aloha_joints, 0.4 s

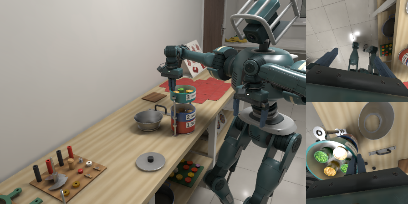R joints 112 87 -93 131 -77 103 26, 301 -342 1032, 1 1 -100, 34 -94 -1, 5. L joints 104 49 -80 130 -69 100 -97, 314 161 1061, 0 0 -100, 0 -100 0, 110. Torso joints 380. Base. Camera 1077 687 1526, -49 -78 -40, -83 55 -5
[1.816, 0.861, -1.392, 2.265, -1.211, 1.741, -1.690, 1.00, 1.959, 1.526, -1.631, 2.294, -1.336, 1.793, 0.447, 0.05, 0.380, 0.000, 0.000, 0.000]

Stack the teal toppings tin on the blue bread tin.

[1.816, 0.861, -1.392, 2.266, -1.211, 1.741, -1.690, 1.00, 1.940, 1.536, -1.640, 2.302, -1.350, 1.768, 0.434, 0.00, 0.380, 0.000, 0.000, 0.000]
